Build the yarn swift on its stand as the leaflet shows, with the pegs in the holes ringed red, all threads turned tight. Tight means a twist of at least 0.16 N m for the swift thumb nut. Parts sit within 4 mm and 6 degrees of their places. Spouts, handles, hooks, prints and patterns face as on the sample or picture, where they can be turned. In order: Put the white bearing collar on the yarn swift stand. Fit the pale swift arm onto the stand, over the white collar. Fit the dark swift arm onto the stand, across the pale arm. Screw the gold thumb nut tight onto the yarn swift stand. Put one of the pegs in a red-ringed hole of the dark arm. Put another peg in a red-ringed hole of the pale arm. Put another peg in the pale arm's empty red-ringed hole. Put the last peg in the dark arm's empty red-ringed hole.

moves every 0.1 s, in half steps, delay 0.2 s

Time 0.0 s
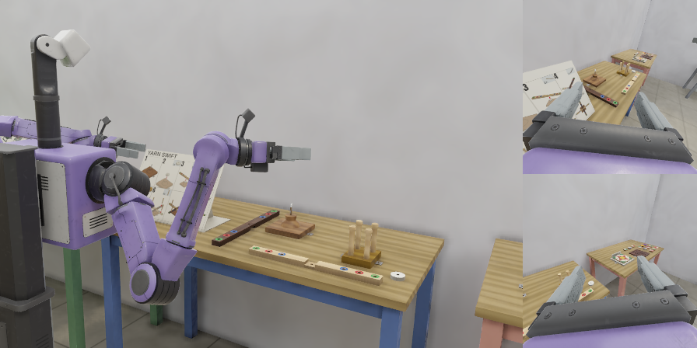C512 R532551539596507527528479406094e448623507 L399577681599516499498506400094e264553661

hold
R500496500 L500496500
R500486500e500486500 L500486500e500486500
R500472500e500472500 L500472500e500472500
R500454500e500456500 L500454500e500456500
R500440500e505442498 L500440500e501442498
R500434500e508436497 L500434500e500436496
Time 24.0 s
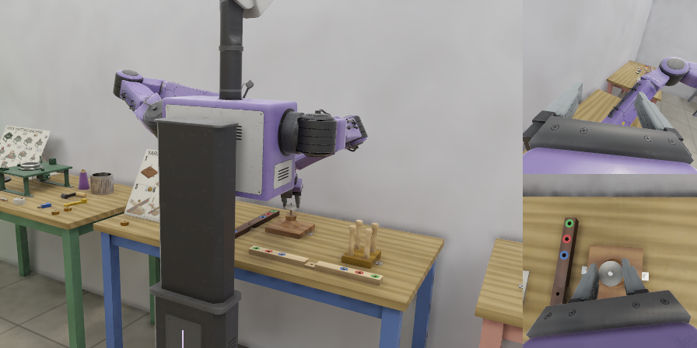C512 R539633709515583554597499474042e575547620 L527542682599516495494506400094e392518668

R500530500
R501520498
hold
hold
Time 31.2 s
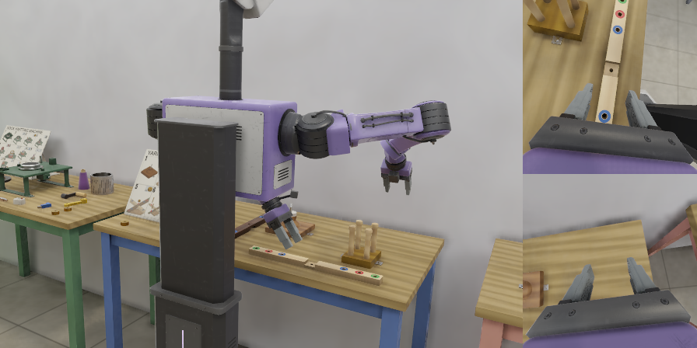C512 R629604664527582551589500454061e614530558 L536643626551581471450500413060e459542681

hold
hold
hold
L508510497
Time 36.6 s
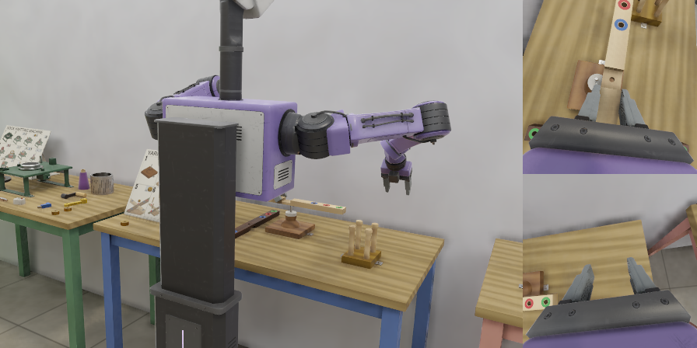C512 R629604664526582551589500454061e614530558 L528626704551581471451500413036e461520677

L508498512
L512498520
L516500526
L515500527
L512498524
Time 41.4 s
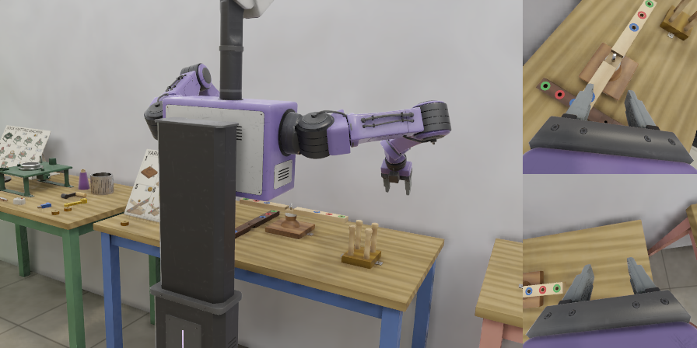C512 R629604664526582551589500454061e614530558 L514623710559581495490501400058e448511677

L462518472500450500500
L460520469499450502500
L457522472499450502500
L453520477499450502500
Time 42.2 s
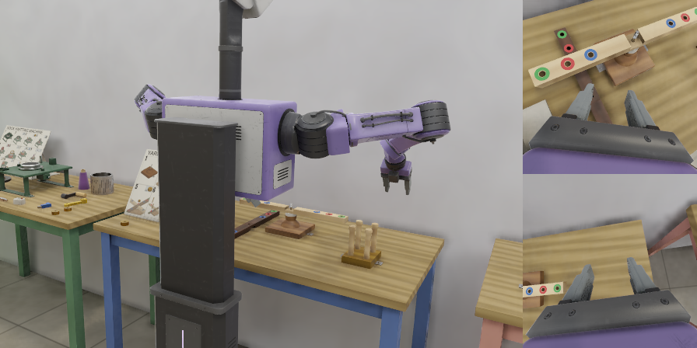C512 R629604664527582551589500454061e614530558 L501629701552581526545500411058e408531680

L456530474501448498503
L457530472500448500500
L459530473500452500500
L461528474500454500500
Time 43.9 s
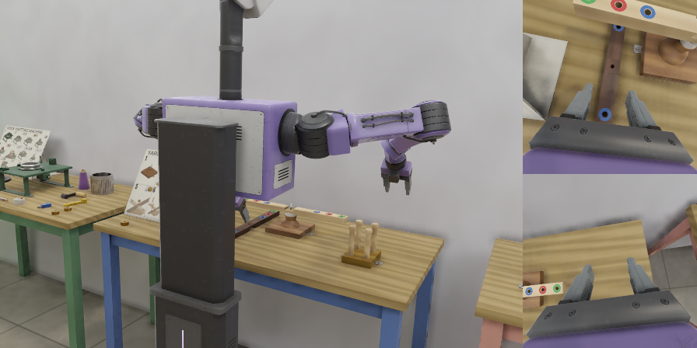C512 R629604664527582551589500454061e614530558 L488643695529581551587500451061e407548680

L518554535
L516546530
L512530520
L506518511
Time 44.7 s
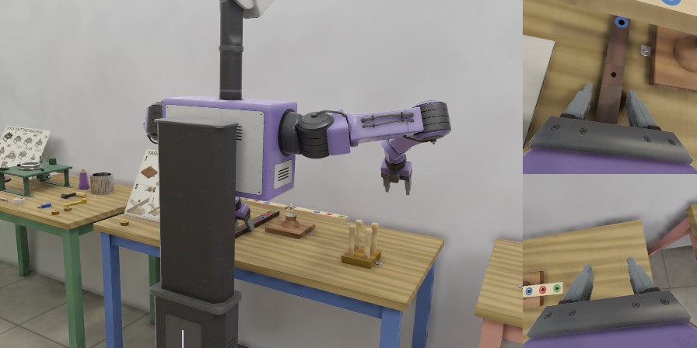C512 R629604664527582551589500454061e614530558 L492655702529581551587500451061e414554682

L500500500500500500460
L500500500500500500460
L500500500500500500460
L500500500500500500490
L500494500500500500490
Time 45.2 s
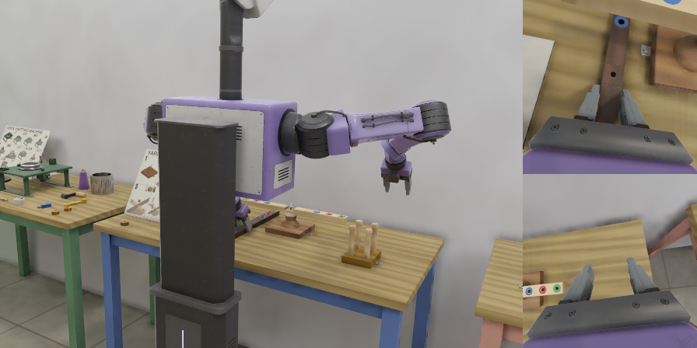C512 R629604664527582551589500454061e614530558 L492655702529581551587500451035e414554682

L500482500500500500490
L500458500
L500428500
L502400501
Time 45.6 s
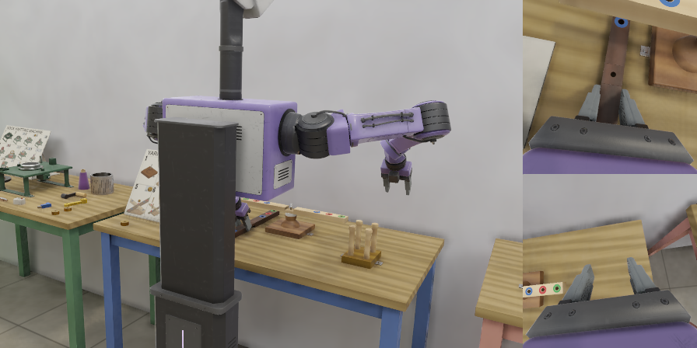C512 R629604665527582551589500454061e614530558 L492654702529581551587500451035e414554682

L500380500
L514372501
L536376501
L570396502
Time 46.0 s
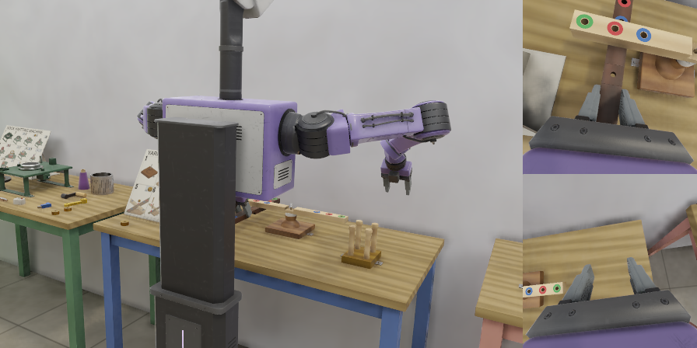C512 R629604664527582551589500454061e614530558 L492638702529581551587500451035e409546682

L606416505
L624442501
L636452504
L630464502
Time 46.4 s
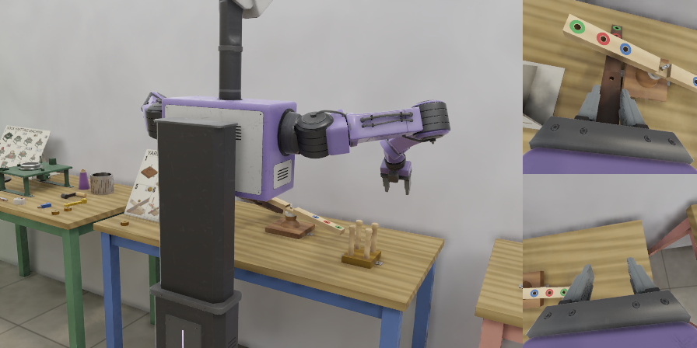C512 R629604665527582551589500454061e614530558 L502623703527582550588501452036e413537683

L613482502
L578510498
L546530499
L519538501
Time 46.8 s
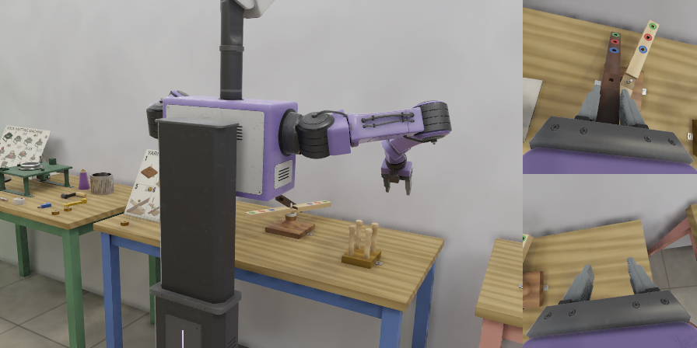C512 R629604664527582551589500454061e614530558 L523618703529581551587500451036e431535685

L504536500
L497528497
L495522496
L494518498
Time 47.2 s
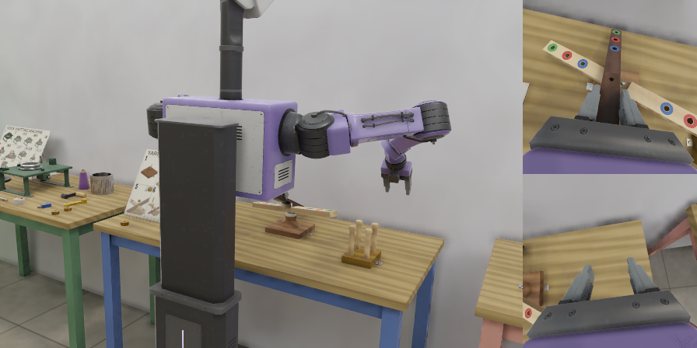C512 R629604664527582551589500454061e614530558 L527623704530580552587500450036e438539685

hold
hold
hold
L496508500
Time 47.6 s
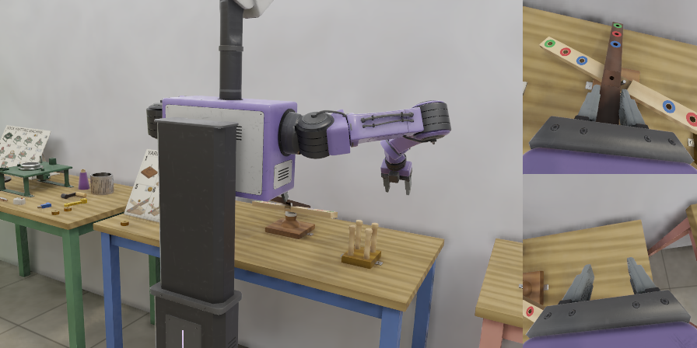C512 R629604664527582551589500454061e614530558 L527624703531580552587499450036e438540685

hold
L496506500
L496500500499502502500
L495496502504508500500
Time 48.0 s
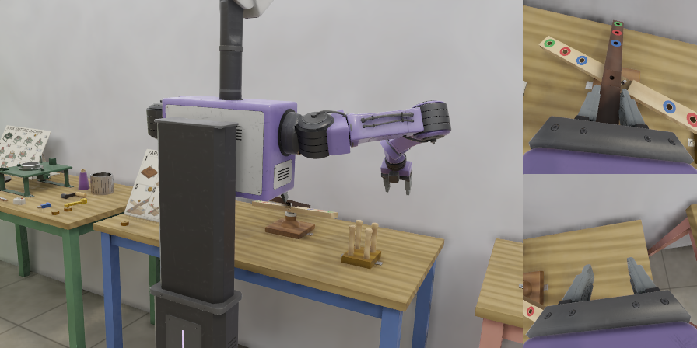C512 R629604664527582551589500454061e614530558 L527625703530580552587499450036e438540685

L496492505511514494500
L497488507517522489500
L496490509521528485500
L496492509524530484500
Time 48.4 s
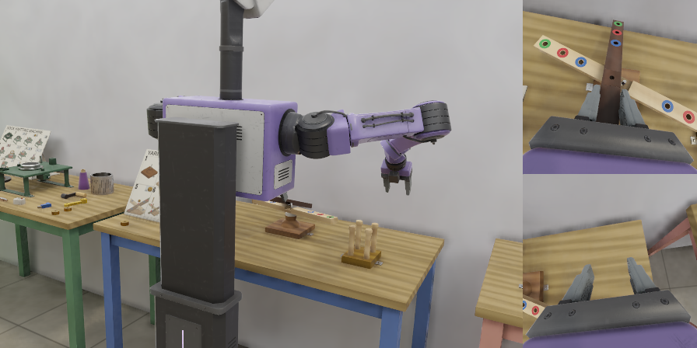C512 R629604665526582551589500454061e614530558 L527624704534578553584500446036e436540686

L496498511523532481500
L497500512523532479500
L496504511521528480500
L494504509517524485500
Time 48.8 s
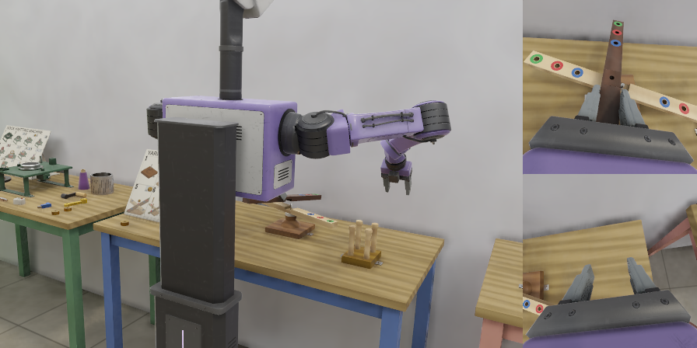C512 R629604664526582551589500454061e614530558 L527623706551567555573500432036e429542686

L495504507511516489500
L498502506507510492500
hold
hold
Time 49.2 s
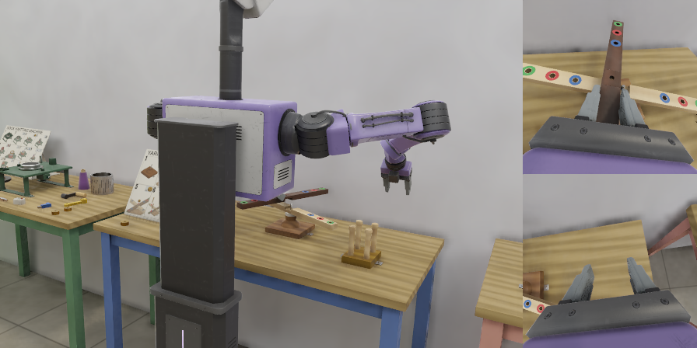C512 R629604665527582551589500454061e614530558 L526624707563557553564500423036e421547684

hold
hold
hold
L500498500501502498500
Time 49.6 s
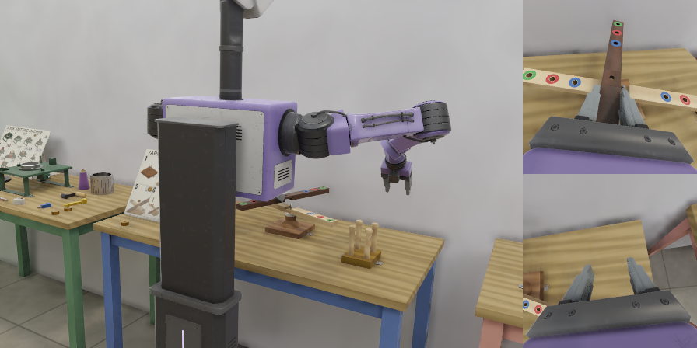C512 R629604664526582551589500454061e614530558 L526624707564556552563500422036e420548684

hold
hold
hold
hold
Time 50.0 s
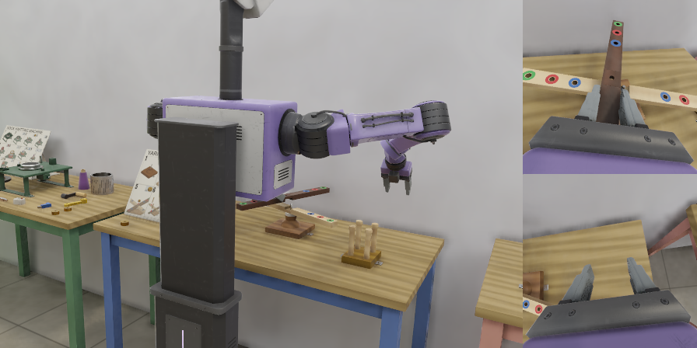C512 R629604664526582551589500454061e614530558 L526624708565555552562500422036e420548684

hold
hold
hold
hold
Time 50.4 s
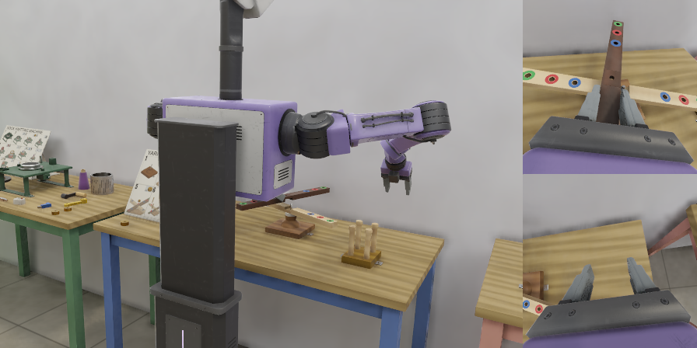C512 R629604664527582551589500454061e614530558 L526624708565555552562500422036e420548684

hold
hold
hold
L505498493
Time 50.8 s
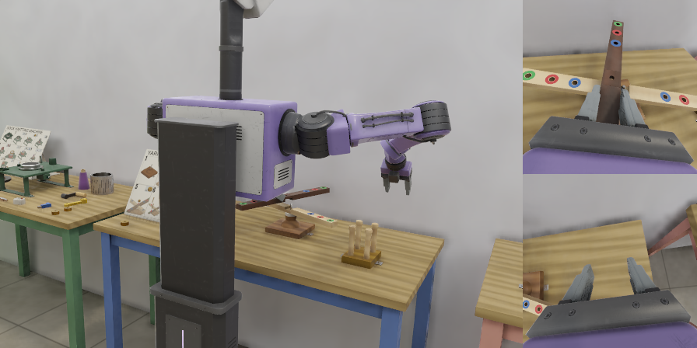C512 R629604664527582551589500454061e614530558 L526624708565555552562500422036e420548684

L510498487
L517498479500498500500
L521498474
L521498474
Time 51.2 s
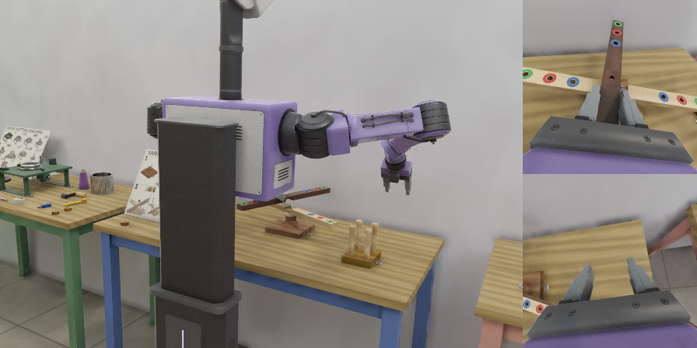C512 R629604665527582551589500454061e614530558 L527624706565555552562500422036e420548684

L520498478
L513500484501500498500
L509500488
L505502493
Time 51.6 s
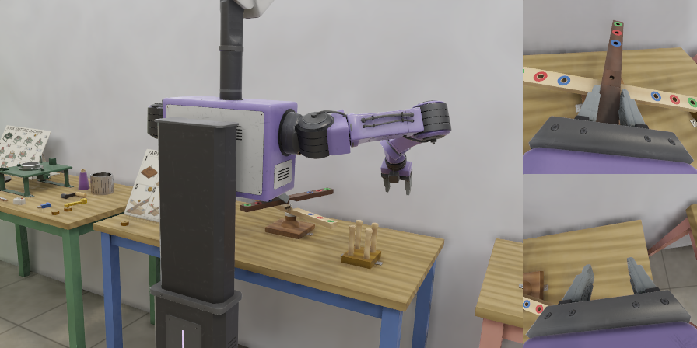C512 R629604664526582551589500454061e614530558 L530624702565556552563500422036e424549685

L501504496
L500512500
L500520500
L500524500
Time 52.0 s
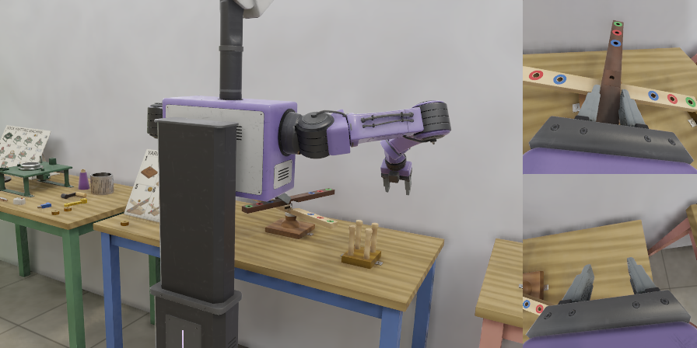C512 R629604664527582551589500454061e614530558 L531625701565555552563500422036e426549685

L499524497
L498520499
L498514499
L500510500
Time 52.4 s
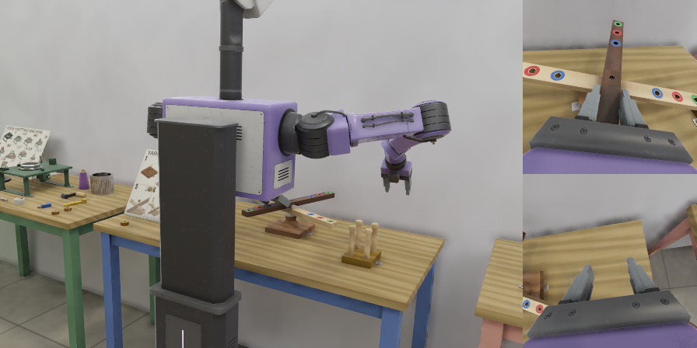C512 R629604665527582551589500454061e614530558 L531629701565555553563500422036e426552685

hold
hold
hold
hold
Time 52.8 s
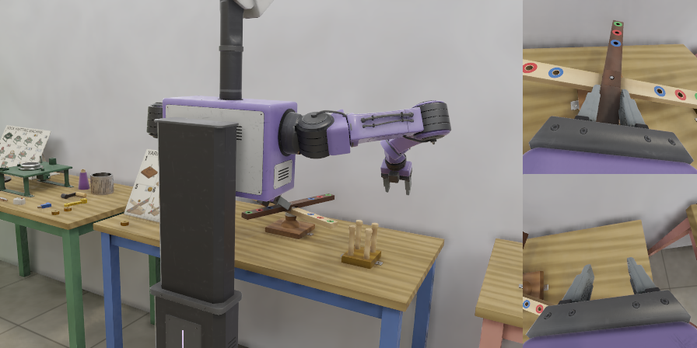C512 R629604664527582551589500454061e614530558 L531631701565555552563500422036e427553684

hold
L498500499
L498502499
L498506499
L500508500
L501510498
L501508498
hold
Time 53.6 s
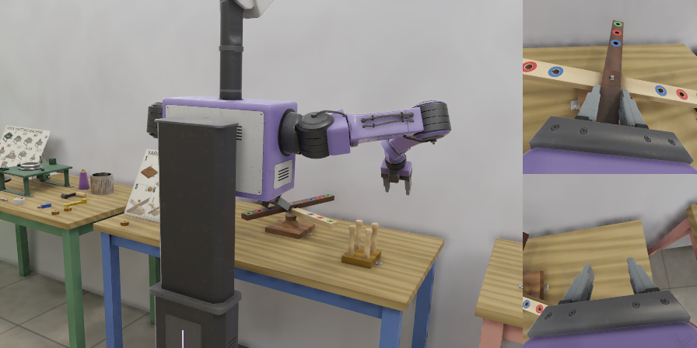C512 R629604664527582551589500454061e614530558 L531631702565555553563500422036e427554684

hold
hold
L500502500500494500500
L501504498500490500500
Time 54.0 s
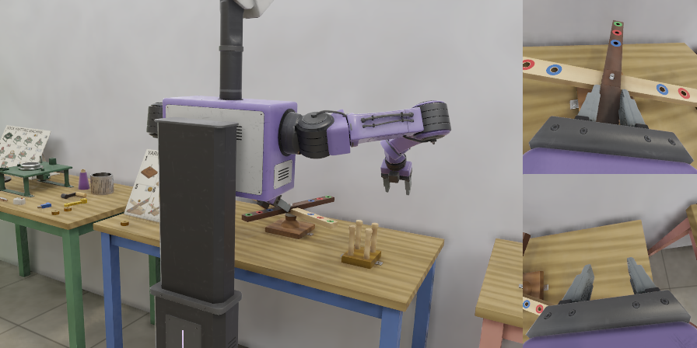C512 R629604664527582551589500454061e614530558 L531633701565555552563500422036e427555684

L502504494500480500500
L505504493500474500500
L507502492500468500500
L507502492500466500500
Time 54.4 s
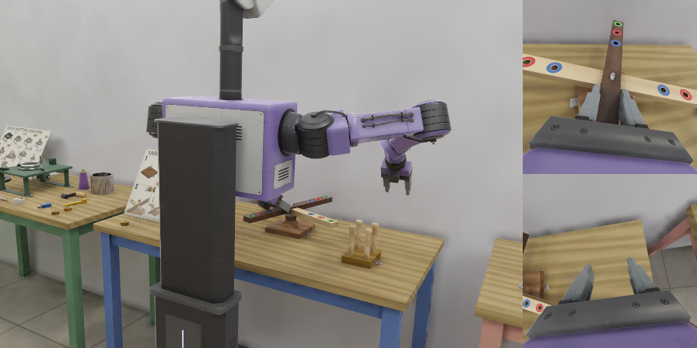C512 R629604664527582551589500454061e614530558 L532633701561555557568500427036e429555684

L507500492503466499500
L507500492503470499500
L507500494501476498500
L504500495500482500500
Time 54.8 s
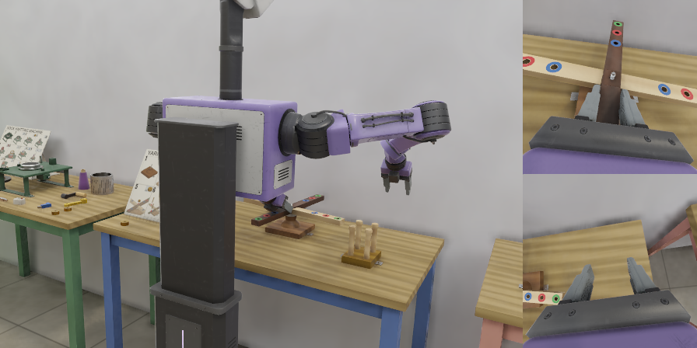C512 R629604664527582551589500454061e614530558 L533634700548555568581500442036e438557684

L503500497500488500500
L501500498500492500500
L501500498
hold
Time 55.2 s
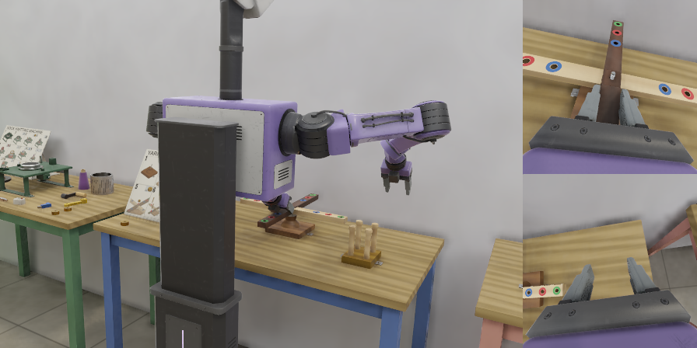C512 R629604665527582551589500454061e614530558 L534634700541555572587500451036e444559683

hold
L500500500500500500519
hold
hold
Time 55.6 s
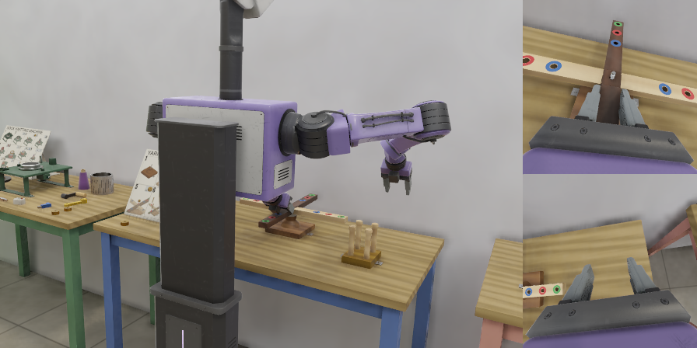C512 R629604665527582551589500454061e614530558 L534634699540555573588500452036e444559683

hold
L499500497
L494492489
L487482478
L473464455
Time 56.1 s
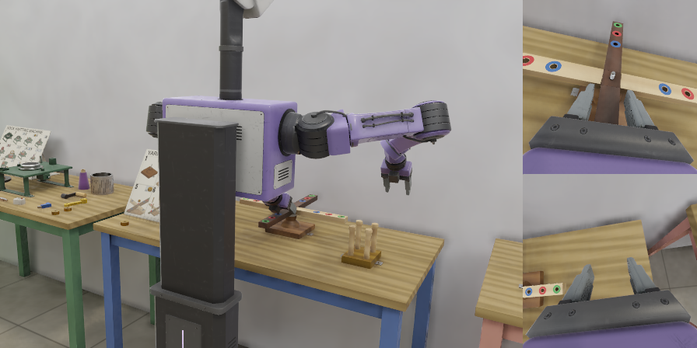C512 R629604664527582551589500454061e614530558 L534634699540555573588500452055e444559682

L456452438
L423454438494500504500
L393464454489500506500
L370484481483500511500
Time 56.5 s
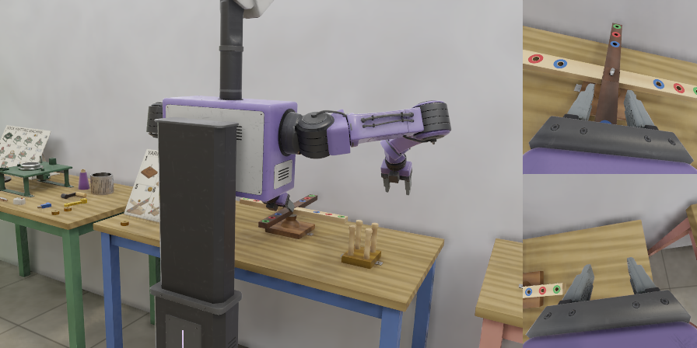C512 R629604664526582551589500454061e614530558 L530630693540555573587500452055e443556683

L357500504479500511500
L353510520476498512500
L351514523475498514500
L351516523475500514500
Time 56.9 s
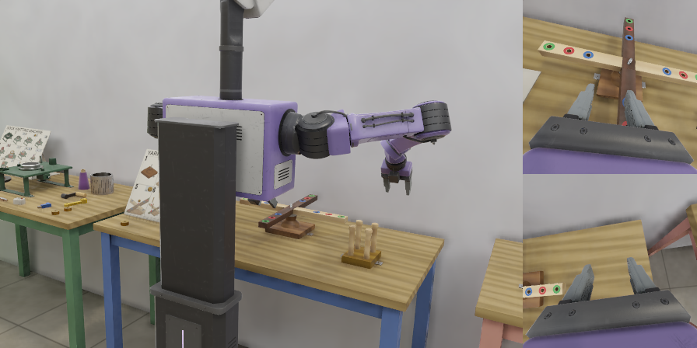C512 R629604664526582551589500454061e614530558 L511626688538563568587500451055e426549685

L352514521475500514500
L352514521476500512500
L355512520476500512500
L355514520476500512500
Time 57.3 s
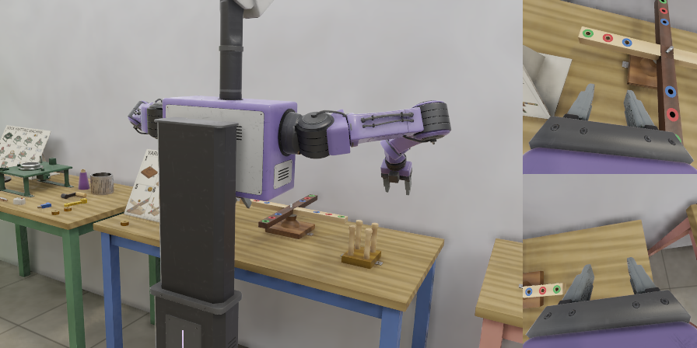C512 R629604664526582551589500454061e614530558 L487628693532574559587500451055e399545677

L355514520476500512500
L355514520476500512500
L355512520478500513500
L354512522478500513500e447516384
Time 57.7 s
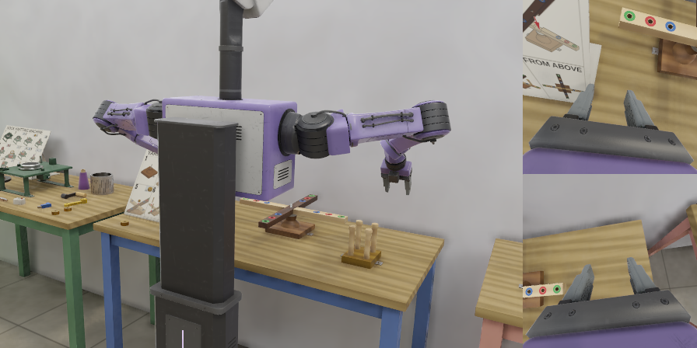C512 R629604664526582551589500454061e614530558 L463630696527584548587500451055e375545657

L352512521477500515500
L351514523475500514500
L352512521475500514500
L352512521475500514500
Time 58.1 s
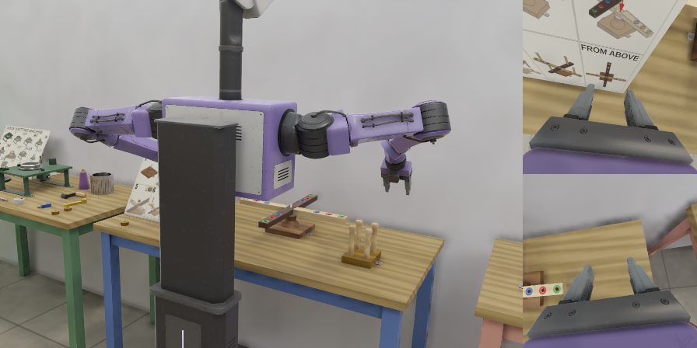C512 R629604664526582551589500454061e614530558 L439632700521591536587500451055e365548637

L352512521475500514500
L352510521477500515500
L352510521477500515500
L352510521475500514500
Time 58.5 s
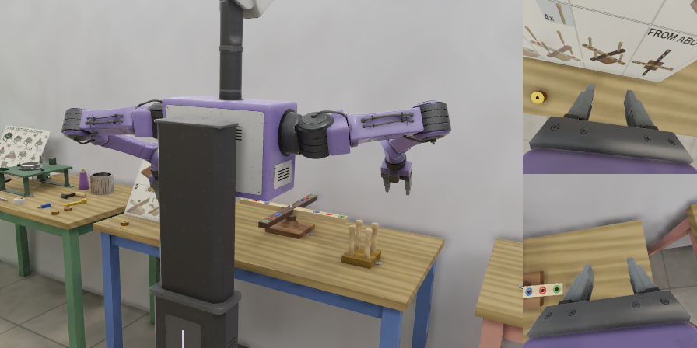C512 R629604664526582551589500454061e614530558 L415635704513596523587500451055e362547629

L354510522475500514500
L361510521478502513500
L377512518480502512500
L409520514486500509500
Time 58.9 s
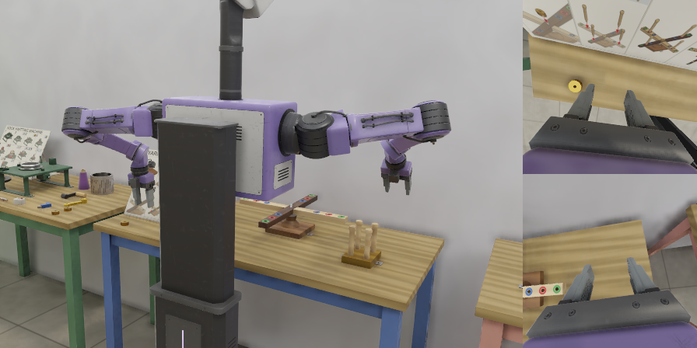C512 R629604664526582551589500454061e614530558 L390636707506599510587500451055e362546630

L443530508
L473530502
L489524500
hold
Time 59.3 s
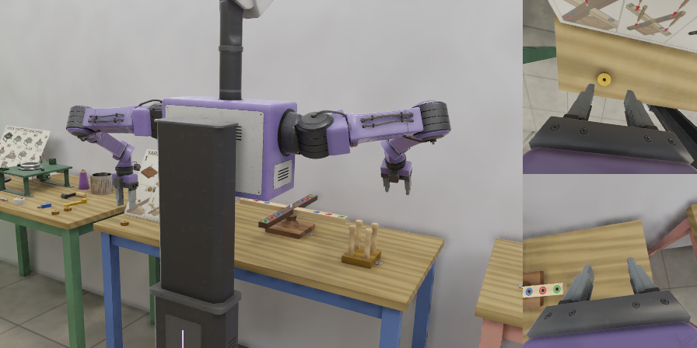C512 R629604664527582551589500454061e614530558 L374639710501600500587499451055e364546636

L500506500
hold
hold
hold
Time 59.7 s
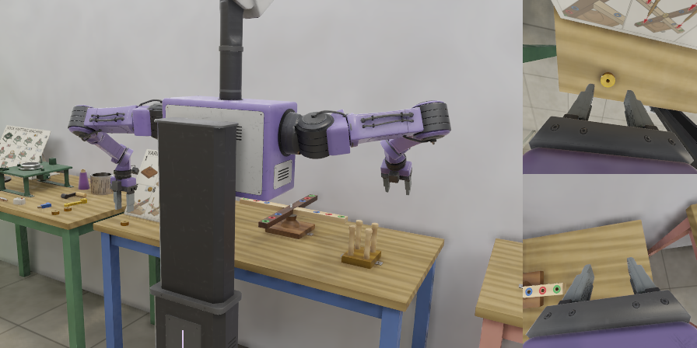C512 R629604664527582551589500454061e614530558 L372642710500600500587500451055e365546637

L499512504
L497528507
L496550509
L498566510
L497566507
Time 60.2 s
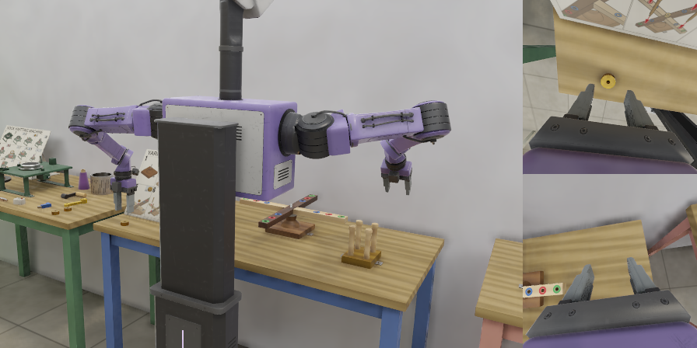C512 R629604664527582551589500454061e614530558 L372644710500600500587500451055e365546639

L499556504
L497538501
L500522500
hold
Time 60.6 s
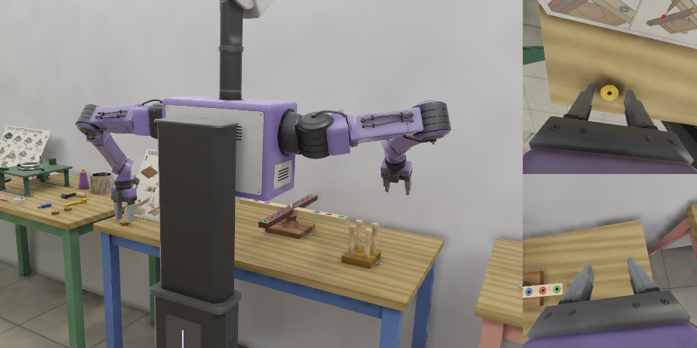C512 R629604665527582551589500454061e614530558 L372655712500600500587500451055e369547647

L501504498
hold
hold
hold
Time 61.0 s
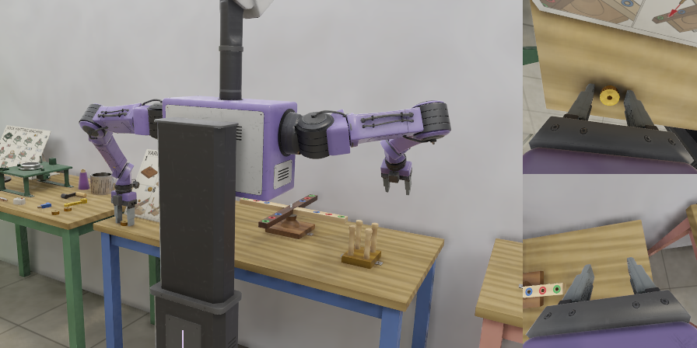C512 R629604664527582551589500454061e614530558 L372657712500600500587500451055e370547649

L500500500500500500460
L500500500500500500460
L500500500500500500463
hold
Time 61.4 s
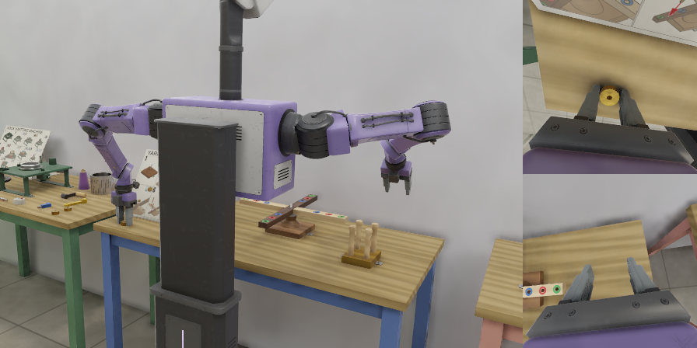C512 R629604664527582551589500454061e614530558 L372658712500600500587500451031e370547649

L500498500
L500486500
L504472500
L525452497500492500500
L552440493500482500500
L586436489500470500500
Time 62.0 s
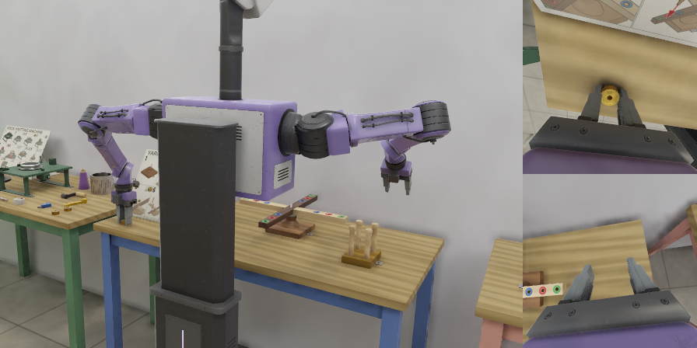C512 R629604665527582551589500454061e614530558 L372656712500600500587500451031e369547647

L614442484500460500500
L630448482498454499500
L637452481498452499500
L638454481498452499500
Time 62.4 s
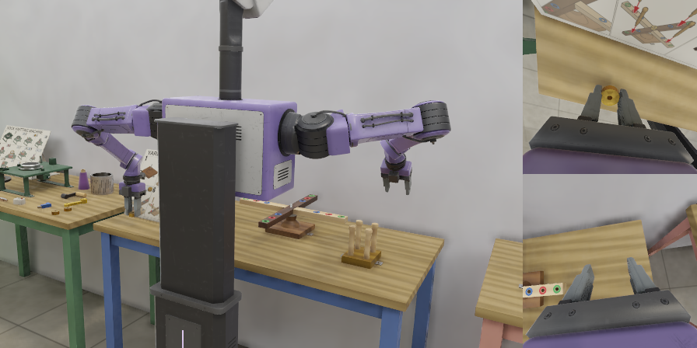C512 R629604664527582551589500454061e614530558 L384647710500600501593500464031e366547641

L639454479500452500500
L639456479500452500500
L640456482500452500500
L640458484498450499500
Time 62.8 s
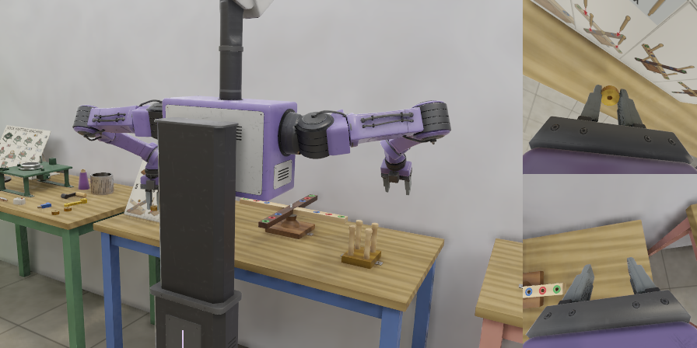C512 R629604664527582551589500454061e614530558 L406639707500600500599500490031e367546643

L641460486500450500500
L641464486500450500500
Re500498500 L643468487500452500500e562482582
L644470490501452498500
